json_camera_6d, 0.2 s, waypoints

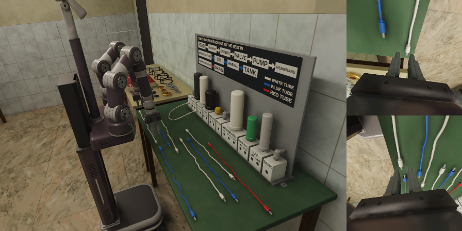R -106 106 1328, 20 96 19, 91 -26 33, 22. L -263 -82 1721, 1 73 68, -96 19 -20, 23. Base. Camera 759, -9 -89 -46
{"right": {"position": [-0.106, 0.106, 1.328], "rotation": [-0.364, -0.109, 0.925, 0.909, -0.258, 0.327], "gripper": 0.022}, "left": {"position": [-0.263, -0.082, 1.721], "rotation": [0.276, 0.652, -0.706, -0.961, 0.195, -0.196], "gripper": 0.023}, "base": [0.000, 0.000, 0.000]}

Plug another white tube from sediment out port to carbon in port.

{"right": {"position": [-0.114, 0.121, 1.325], "rotation": [-0.307, -0.121, 0.944, 0.936, -0.219, 0.276], "gripper": 0.022}, "left": {"position": [-0.274, -0.067, 1.730], "rotation": [0.338, 0.645, -0.686, -0.941, 0.218, -0.259], "gripper": 0.023}, "base": [0.000, 0.000, 0.000]}
